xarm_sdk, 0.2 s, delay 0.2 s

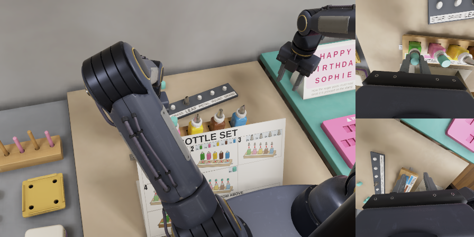R 468 -228 231, 0 0 -100, -86 -51 0, 47. L 474 222 137, 0 0 -100, 0 -100 0, 24. Base. Camera -137 352 951, 59 -21 -78, -28 -96 5
right.set_servo_cartesian([467.8, -227.5, 231.5, -180.0, 0.2, -59.2])
right.set_gripper_position(362)
left.set_servo_cartesian([473.8, 222.0, 136.8, 179.7, 0.2, 0.1])
left.set_gripper_position(183)
base.move(0.0, 0.0, 0.0)

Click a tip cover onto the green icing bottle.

right.set_servo_cartesian([467.1, -227.5, 232.2, -179.9, 0.2, -59.2])
left.set_servo_cartesian([473.2, 221.5, 136.9, 179.7, 0.2, 0.0])
left.set_gripper_position(290)
base.move(0.1, 0.0, 0.0)
